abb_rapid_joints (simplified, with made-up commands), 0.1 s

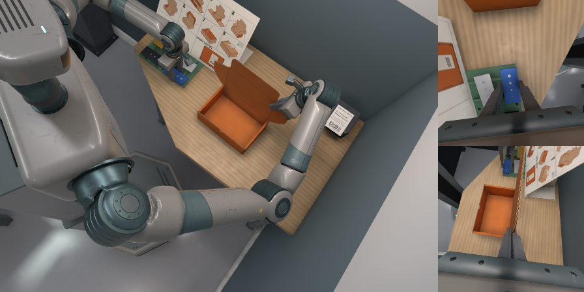R joints 55 18 -46 79 73 -100 -67, 646 -59 1059, -17 38 -91, 92 40 -1, 2. L joints 28 53 -60 120 49 -86 -5, 414 292 886, 0 0 -100, -90 -45 0, 43. Torso joints 916. Base. Camera 180 -358 2099, 20 23 -95, 89 -45 8
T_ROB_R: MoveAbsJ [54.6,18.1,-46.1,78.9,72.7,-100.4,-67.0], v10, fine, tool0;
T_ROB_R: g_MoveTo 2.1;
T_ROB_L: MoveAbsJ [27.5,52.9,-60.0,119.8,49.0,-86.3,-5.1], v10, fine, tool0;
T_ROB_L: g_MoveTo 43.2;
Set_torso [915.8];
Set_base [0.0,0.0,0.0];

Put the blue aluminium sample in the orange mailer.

T_ROB_R: MoveAbsJ [54.6,18.1,-46.1,78.9,72.7,-100.5,-67.1], v10, fine, tool0;
T_ROB_R: g_MoveTo 0.0;
T_ROB_L: MoveAbsJ [28.9,53.6,-59.1,122.4,51.0,-88.6,-4.1], v150, fine, tool0;
T_ROB_L: g_MoveTo 33.3;
